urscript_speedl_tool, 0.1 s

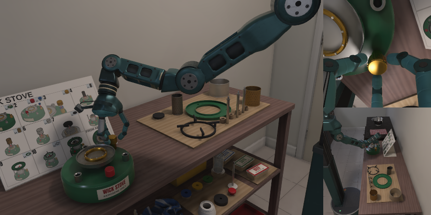R -199 444 824, 0 100 1, 35 -1 94, 38, tips 0 -27 152, 24 14 152, -24 14 152. Base. Camera 557, -2 39 92, 100 6 0

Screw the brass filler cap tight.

speedl(in_tool([-0.004, -0.009, -0.004, 0.00, 0.05, -1.54]), a=5)
rq_move(185)
set_thumb([0.000, 0.000, 0.000])
set_index([0.000, 0.000, 0.000])
set_middle([0.000, 0.000, 0.000])
set_base([0.000, 0.000, 0.00])
